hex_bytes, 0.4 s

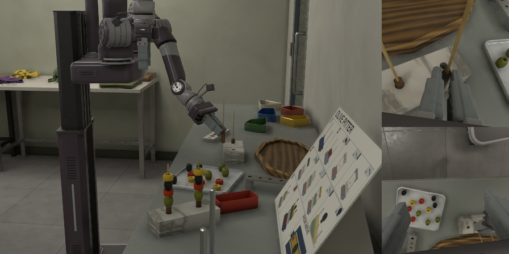R -147 147 1453, 0 100 0, -1 0 100, 94. L 103 389 1540, 63 57 -53, -65 0 -76, 12. Base. Camera 1347, 0 24 97, 100 0 0

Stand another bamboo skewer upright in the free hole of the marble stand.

80080080080080080000089E7F6949800800800ED5800800800
